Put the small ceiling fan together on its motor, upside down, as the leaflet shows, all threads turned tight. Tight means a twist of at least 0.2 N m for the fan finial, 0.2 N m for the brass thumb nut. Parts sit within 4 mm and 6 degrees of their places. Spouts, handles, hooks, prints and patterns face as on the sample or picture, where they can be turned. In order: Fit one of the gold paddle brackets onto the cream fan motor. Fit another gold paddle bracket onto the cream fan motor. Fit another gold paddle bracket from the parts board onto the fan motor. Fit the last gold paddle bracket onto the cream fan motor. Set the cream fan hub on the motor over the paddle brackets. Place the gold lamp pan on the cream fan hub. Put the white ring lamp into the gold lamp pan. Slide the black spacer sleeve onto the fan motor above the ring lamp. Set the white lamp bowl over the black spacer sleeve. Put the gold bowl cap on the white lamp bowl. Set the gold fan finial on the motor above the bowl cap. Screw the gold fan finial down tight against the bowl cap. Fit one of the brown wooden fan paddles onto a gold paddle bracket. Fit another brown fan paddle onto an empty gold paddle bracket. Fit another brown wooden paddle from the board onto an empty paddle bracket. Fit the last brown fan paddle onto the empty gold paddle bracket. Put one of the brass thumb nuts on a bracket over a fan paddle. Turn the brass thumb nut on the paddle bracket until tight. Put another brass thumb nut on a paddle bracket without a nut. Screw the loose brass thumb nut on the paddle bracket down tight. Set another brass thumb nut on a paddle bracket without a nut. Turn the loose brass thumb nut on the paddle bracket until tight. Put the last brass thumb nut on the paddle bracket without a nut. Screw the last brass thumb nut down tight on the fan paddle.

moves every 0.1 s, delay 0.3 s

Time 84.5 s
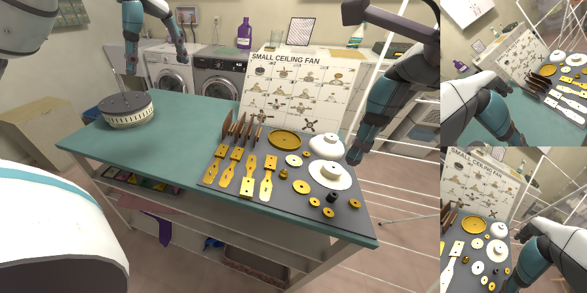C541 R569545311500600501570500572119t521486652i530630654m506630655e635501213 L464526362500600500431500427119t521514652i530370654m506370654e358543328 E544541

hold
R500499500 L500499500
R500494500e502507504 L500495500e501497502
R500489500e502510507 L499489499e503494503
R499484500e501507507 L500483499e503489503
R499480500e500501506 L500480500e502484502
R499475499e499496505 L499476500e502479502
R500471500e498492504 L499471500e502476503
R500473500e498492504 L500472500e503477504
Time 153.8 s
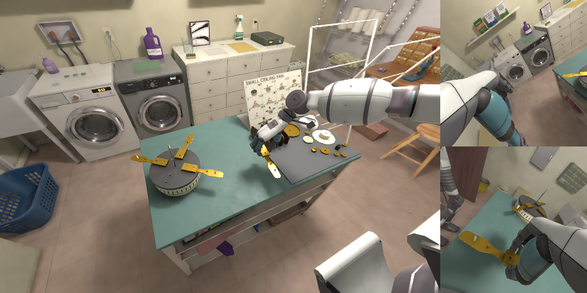C546 R551641379502600500403502476031t521532653i530583655m506583655e647543317 L352531265500600500543500410119t521514652i530370654m506370654e347547153 E475546

R433483477500507501500e475492526
R433485477499507501500e471493528
R433484477499507501500e466491530
R433485477500507501500e461489532
R433488476500507500500e455489534
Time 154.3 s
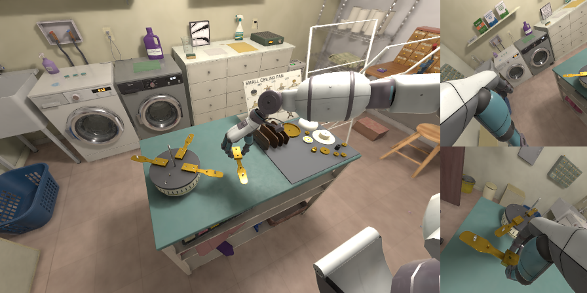C546 R517632368502600500401502489031t521532653i530583655m506583654e638541327 L352531265500600500543500410119t521514652i530370654m506370654e347547153 E475546

R432489477500507500500e450489534
R431489477500507501500e446489532
R432493476500508501500e442492530
R433496477500509501500e439497528
R437501479500509501500e440504524
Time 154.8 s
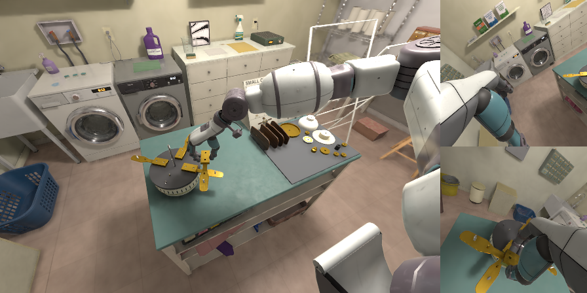C546 R483625357502600499400502501031t521532653i530583655m506583654e617535344 L352531265500600500543500410119t521514652i530370654m506370654e347547153 E475546

R444508481500509501500e445511519
R458516486500509501500
R473523491500507501500
R488527496500504501500
R496525500t502516496m500494498
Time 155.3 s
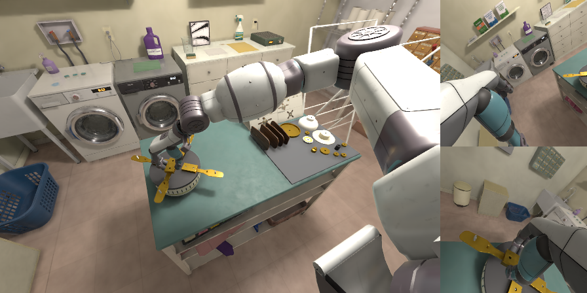C546 R452625346501600497401501516031t521532653i530583655m506583654e588534357 L352531265500600500543500410119t521514652i530370654m506370654e347547153 E475546

R500521501
R500516500
R500508500
R500503500e498499501
hold
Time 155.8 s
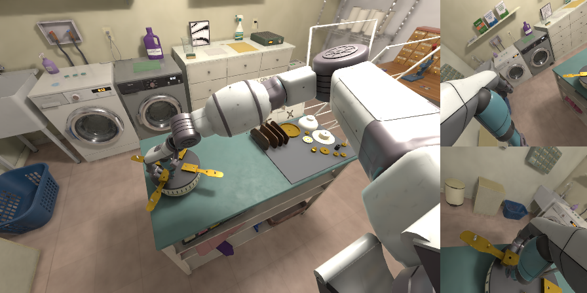C546 R446637344500600497402501521031t521532653i530583655m506583654e579544359 L352531265500600500543500410119t521514652i530370654m506370654e346547153 E475546

hold
hold
hold
hold
R500501500499502500500
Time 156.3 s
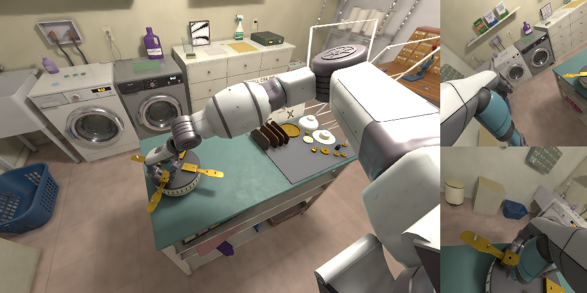C546 R447638344500600497402500521031t521532653i530583655m506583654e579545359 L352531265500600500543500410119t521514652i530370654m506370654e347547153 E475546

R501503500498502500500
R501505500498502500500
R500505500
R500505500
R500505500
R500505500
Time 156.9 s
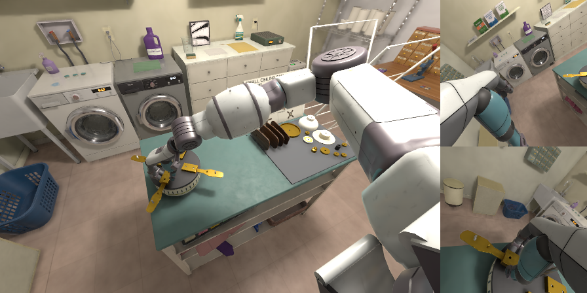C546 R447639344500600495403501523031t521532653i530583655m506583654e579546359 L352531265500600500543500410119t521514652i530370654m506370654e347547153 E475546

R500505500
hold
hold
hold
hold
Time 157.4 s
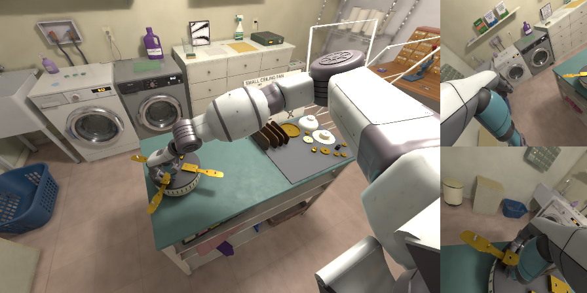C546 R447642344500600495403501523031t521532653i530583655m506583654e578548359 L352531265500600500543500410119t521514652i530370654m506370654e347547153 E475546

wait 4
Rt501511498i500492498m500496499
Rt500503500i500498500m500499500
Rt500499500i500501500m500501500
R500499500
Ri500501500m500501500
Rt500500499i500501500m500501500
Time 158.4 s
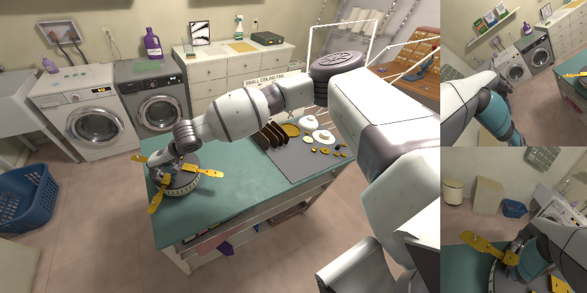C546 R447642344500600495403501523032t521530654i530583655m506583654e579548359 L352531265500600500543500410119t521514652i530370654m506370654e347547153 E475546

Rt500497500i500504500m500504500
Rt500493500i500507500m500508500
Rt500490500i500510500m500510500
Rt500489500i500511500m500511500
Rt500489500i500511500m500511500
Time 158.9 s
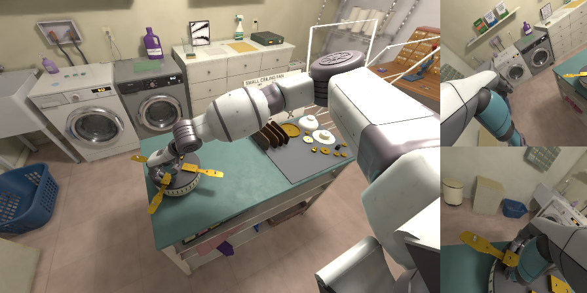C546 R447642344500600495403501523038t521528653i530587655m506587655e579548359 L352531265500600500543500410119t521514652i530370654m506370654e347547153 E475546

Ri500508500m500508500
hold
Rm500502500
hold
hold
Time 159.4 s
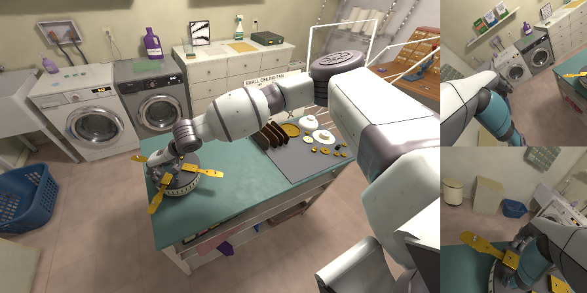C546 R447642344500600495403501523068t521514653i530602655m506602655e579548359 L352531265500600500543500410119t521514652i530370654m506370654e347547153 E475546

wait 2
R500499500
R500494500
R500487500
R500479500
R502476499
R510477495500502500500
R521482493500504500500
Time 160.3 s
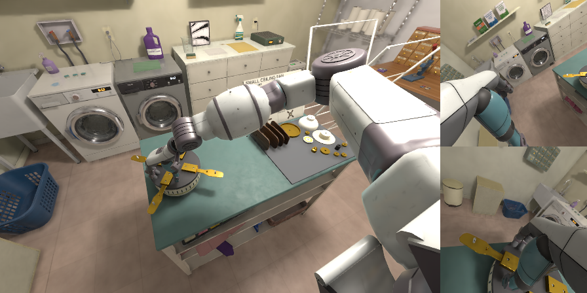C546 R447639344500600495403501523070t521513653i530603655m506603655e579547359 L352531265500600500543500410119t521514652i530370654m506370654e347547153 E475546

R539487495500506500500e540493489
R553490498501508500500e554494482
R565495503501508500500e566497474
R570498507500508499500e570497468
R572501511499507499500e571500461
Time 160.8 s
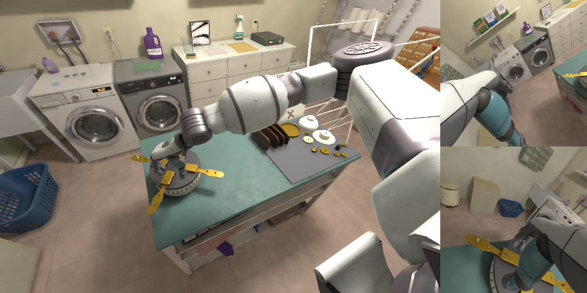C546 R458629342499600496404500529070t521513653i530603655m506603655e589542357 L352531265500600500543500410119t521514652i530370654m506370654e347547152 E475546

R570501514500507499500e569499456
R569502517500507499500e565498452
R569503518500507499500e559499449
R568503520500506499500e555502446
R568504521500506499500e551502444
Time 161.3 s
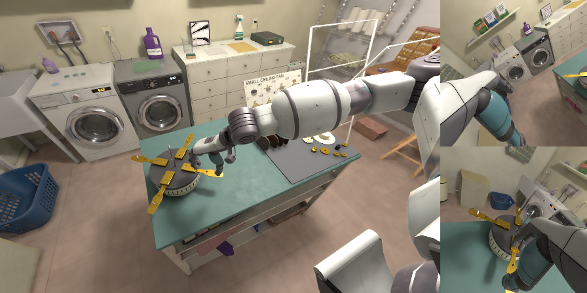C546 R493628346499600497409500542070t521513653i530603655m506603655e624541339 L352531265500600501543500410119t521514652i530370654m506370654e347547153 E475546

R568505522500506499500
R567505524500506499500
R567505524500505499500
R567505525501505499500
R566505526501506500500
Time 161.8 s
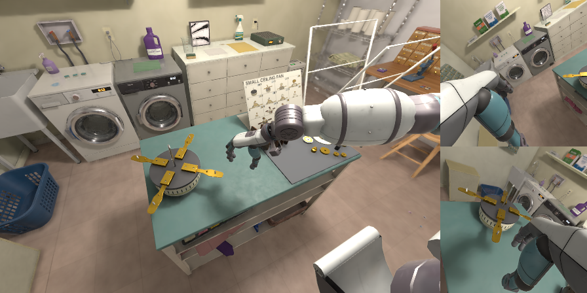C546 R528630357499600498414500552070t521513653i530603655m506603655e651542311 L352531265500600500543500410119t521514652i530370654m506370654e347547153 E475546

R566506527500506500500e517504463
R566507528500506499500e514506468
R565506529500506499500e510506473
R564505530501506499500e507503479
R564508529500505499500e505502485
